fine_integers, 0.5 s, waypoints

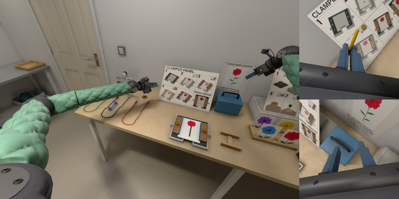R 1097 -228 309, 47 38 -80, 77 -62 16, 40. L 954 366 179, 84 -50 -22, -50 -53 -69, 6. Base. Head 25 35. Camera 146 40 660, 74 35 -58, 42 -91 0
109694,-22818,30856,-25483,-12991,-9439,4018,95418,36582,17851,-18487,14381,-18531,627,0,0,0,4373,6120

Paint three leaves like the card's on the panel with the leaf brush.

109724,-22855,30830,-25487,-12986,-9435,4018,85077,24432,18245,-17566,15946,-20581,0,-3,2,5,4368,6121
